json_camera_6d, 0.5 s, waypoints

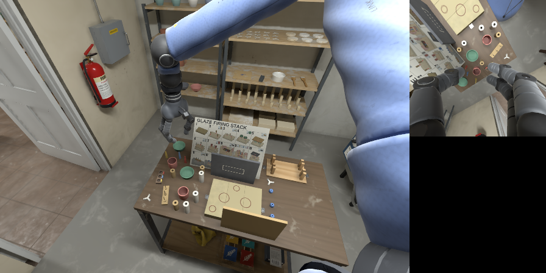R -115 -10 793, 0 74 68, -81 40 -43, 48, tips 0 -40 177, 15 31 178, -15 31 178. Base. Camera 906, 0 -73 -69
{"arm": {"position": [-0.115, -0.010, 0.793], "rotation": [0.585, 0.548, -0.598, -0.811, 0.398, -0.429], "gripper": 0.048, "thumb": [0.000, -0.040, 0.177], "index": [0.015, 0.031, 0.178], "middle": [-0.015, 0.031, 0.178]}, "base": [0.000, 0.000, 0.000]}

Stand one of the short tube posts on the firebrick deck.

{"arm": {"position": [-0.140, 0.048, 0.862], "rotation": [0.679, 0.500, -0.538, -0.734, 0.464, -0.495], "gripper": 0.029, "thumb": [0.000, -0.024, 0.174], "index": [0.015, 0.022, 0.176], "middle": [-0.015, 0.022, 0.176]}, "base": [0.000, 0.000, 0.001]}
